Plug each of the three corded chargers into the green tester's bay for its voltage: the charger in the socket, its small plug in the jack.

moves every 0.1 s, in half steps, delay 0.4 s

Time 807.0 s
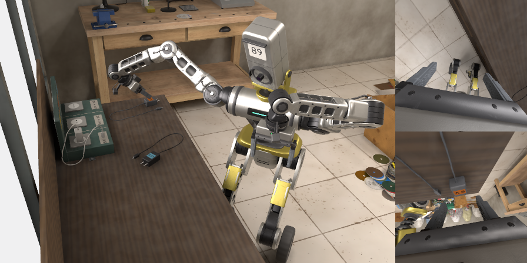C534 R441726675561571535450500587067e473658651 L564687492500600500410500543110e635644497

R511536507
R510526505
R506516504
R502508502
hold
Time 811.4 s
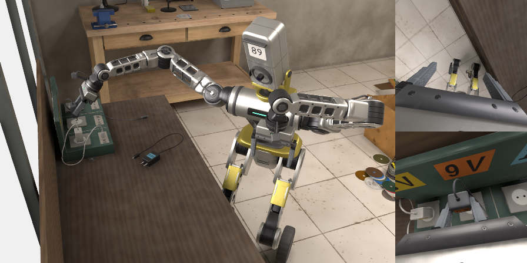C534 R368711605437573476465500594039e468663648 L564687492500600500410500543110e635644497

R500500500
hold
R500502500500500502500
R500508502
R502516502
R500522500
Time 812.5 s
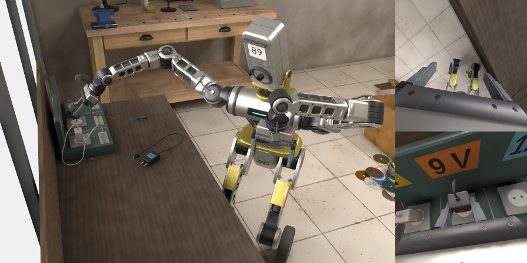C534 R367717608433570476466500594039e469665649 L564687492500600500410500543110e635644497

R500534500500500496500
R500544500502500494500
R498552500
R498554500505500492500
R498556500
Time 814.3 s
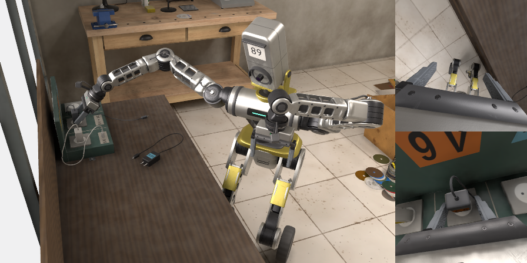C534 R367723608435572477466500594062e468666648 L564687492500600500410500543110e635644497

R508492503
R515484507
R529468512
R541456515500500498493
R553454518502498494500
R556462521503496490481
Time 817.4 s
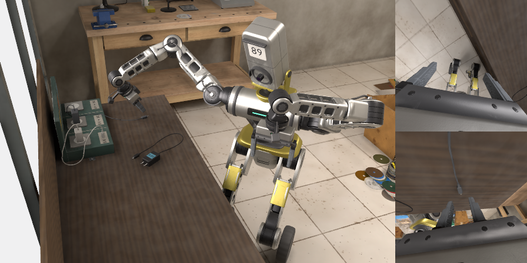C534 R438728640542586530442500581036e476651648 L564687492500600500410500543110e635644497

R506528502
R510542505500502500500
R509546507500504500500
R508538505
R506524504
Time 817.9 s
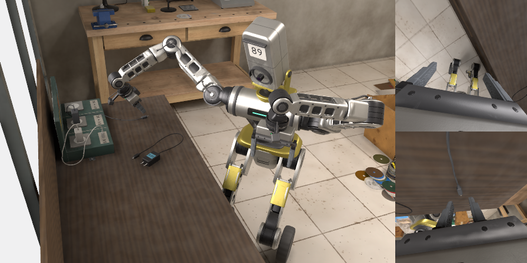C534 R438731641542586530443500582036e475652648 L564687492500600500410500543110e635644497

R504512502
hold
hold
R500500500500500500464
hold
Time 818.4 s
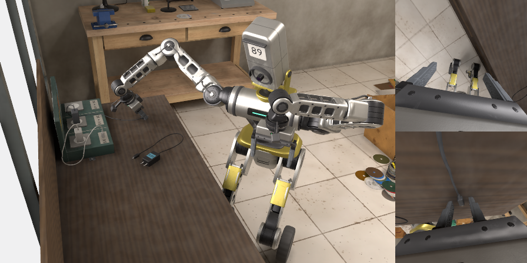C534 R440739642543586529444500583036e474655649 L564687492500600500410500543110e635644497

hold
hold
hold
hold
R498490500498498504500
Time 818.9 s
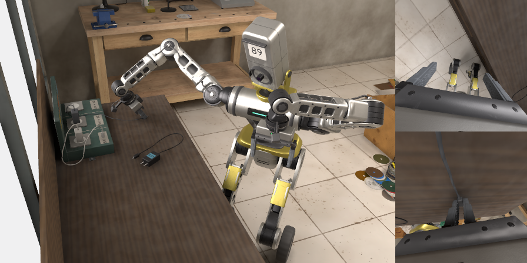C534 R440740642543586529444500583011e474655649 L564687492500600500410500543110e635644497

R496480500493496509500
R494464498489496515500e535470513
R489454493484494521500
R479452490480492526500
R467458487478492528500
R457466482478492528500
R452472480478492526500
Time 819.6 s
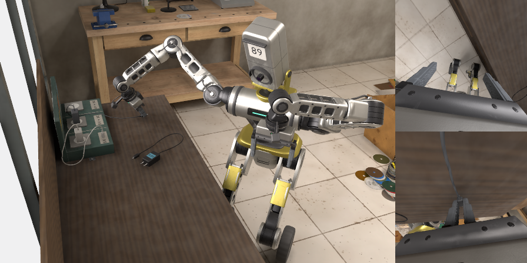C534 R439734641534591525442500581011e481649652 L564687492500600500410500543110e635644497

R450474480478492526500
R450474480476492528500
R450474480476490528500
R450472480476490526500
R450472478474492526500
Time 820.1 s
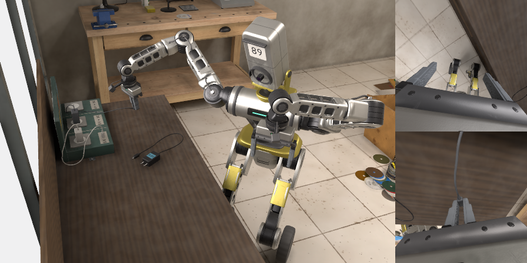C534 R428723637508600506435500576011e490650658 L564687492500600500410500543110e635644497

R450472478474492526500
R450474478474492526500
R450478476474492526500
R450486476474492524500
R450494478474492524500
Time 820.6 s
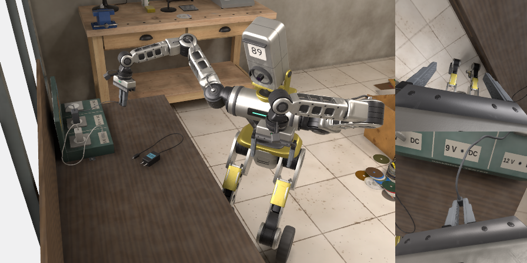C534 R414716631482597482429500570011e492657664 L564687492500600500410500543110e635644497

R450504478472490524500
R456512476472490522500
R464520475472492522500
R474524476472492522500e497558508
R482526480472492520500
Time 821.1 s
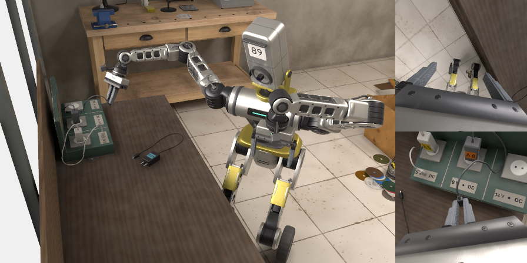C534 R401712625465584459424500565011e490667667 L564687492500600500410500543110e635644497

R487524483476494518500
R493518485483496513500
R497512490489496507500
hold
hold
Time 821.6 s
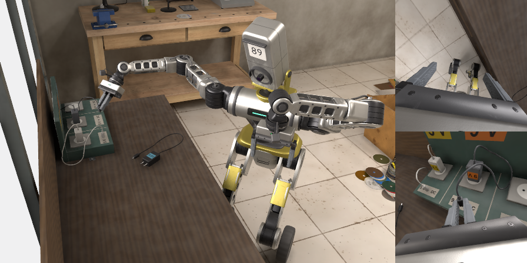C534 R392717619454561435419500558011e488684669 L564687492500600500410500543110e635644497

hold
R500504500
R500512502
R500518502
R500522502
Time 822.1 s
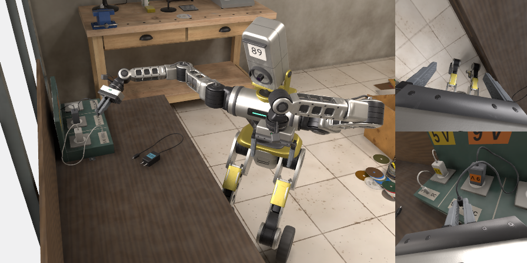C534 R391720617452552429417500556011e488691670 L564687492500600500410500543110e635644497

R500524500
R500524500
R500526502
R500530502
R500526502504500496500
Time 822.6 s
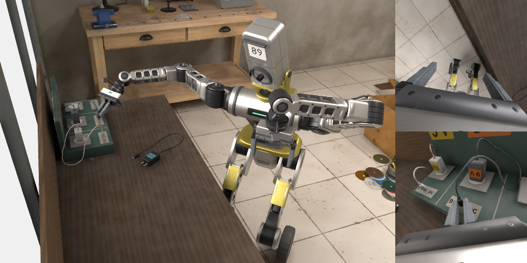C534 R391724617452552429417500556011e488694669 L564687492500600500410500543110e635644497

R500528502508500495500
R500530502
R500532502
hold
hold
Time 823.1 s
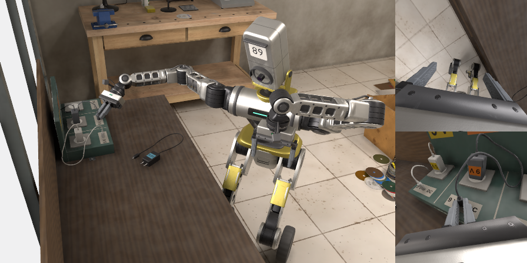C534 R391726617451550428417500556011e488695669 L564687492500600500410500543110e635644497

R500518502
R500506502508500495522
R502504502
R500498500
hold
R500498500
hold
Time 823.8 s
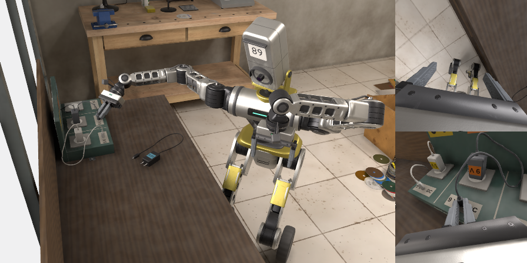C534 R391727617452552430417500556023e488694669 L564687492500600500410500543110e635644497

hold
hold
R505494508
R512486519
R521476532
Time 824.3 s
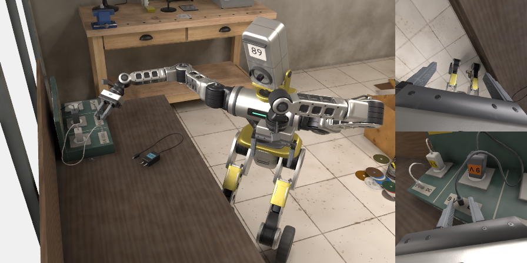C534 R391726617453554430417500556033e488693669 L564687492500600500410500543110e635644497

R531468543500498500504
R537464541502494498500
R536464531504488496508
R533472509508480495500
R531480491510474495510
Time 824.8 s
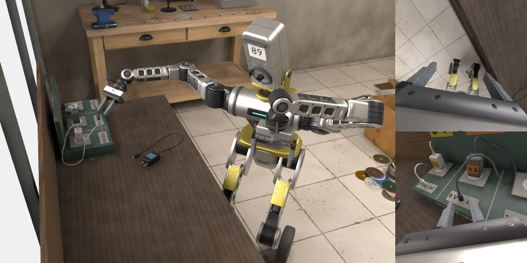C534 R396721624453554430417500556037e493692672 L564687492500600500410500543110e635644497

R530482476513470493500
R528484472515466493509e471468486
R529486470516466495500
R528488472516466495503
R528492472516466497500
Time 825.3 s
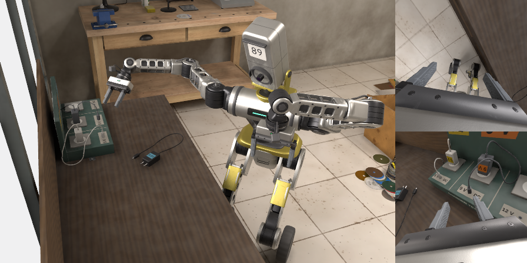C534 R405714625470562427408500538055e493687672 L564687492500600500410500543110e635644497

R528496472516466499500
R530498472516466499500
R530502472518466500500
R529504470518466502500
R528506472516466501500
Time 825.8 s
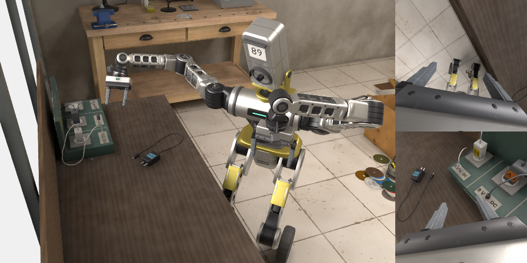C534 R413711617495574433400499506067e486681668 L564687492500600500410500543110e635644497

R528506472516466501500
R528506472516466505500
R528506474515466507500
R526504474515468507500
R524506474515468507500
